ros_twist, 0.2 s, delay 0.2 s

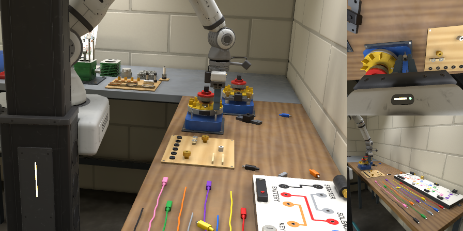R 251 -468 85, 0 0 -100, -99 13 0, 13. Base. Camera -1195 -299 473, 96 -2 -28, -1 -100 4

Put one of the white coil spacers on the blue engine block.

twist: {linear: {x: 0.001, y: -0.001, z: -0.024}, angular: {x: 0.00, y: 0.00, z: 0.00}}
gripper: {position: 0.000}
cmd_vel: {linear: {x: 0.000, y: 0.000}, angular: {z: 0.00}}
